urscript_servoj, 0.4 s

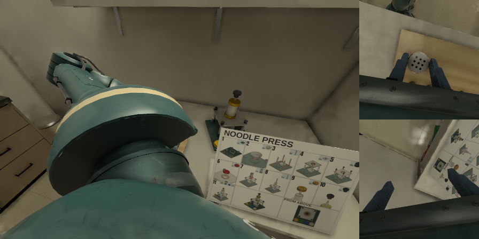R joints 132 27 -115 104 -55 79 -115, 407 -90 360, 0 0 -100, 0 100 0, 110. L joints 76 116 -116 132 -93 66 -116, 127 386 88, -22 -26 -94, -79 61 1, 42. Torso joints 474. Base. Head 66 42. Camera 63 78 589, 30 68 -66, 92 -40 0
servoj([2.3035, 0.4695, -2.0137, 1.8147, -0.9546, 1.3805, -2.0035]) # right
rq_move(0) # right
servoj([1.3345, 2.0227, -2.0258, 2.3104, -1.6236, 1.1554, -2.0160]) # left
rq_move(157) # left
set_torso([0.474])
set_base([0.000, 0.000, 0.0000])
set_head([1.1595, 0.7264])

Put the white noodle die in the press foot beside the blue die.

servoj([2.3020, 0.4706, -2.0150, 1.8128, -0.9554, 1.3812, -2.0064]) # right
servoj([1.3352, 2.0210, -2.0250, 2.3121, -1.6247, 1.1564, -2.0116]) # left
rq_move(180) # left
set_base([-0.016, 0.023, -0.0603])
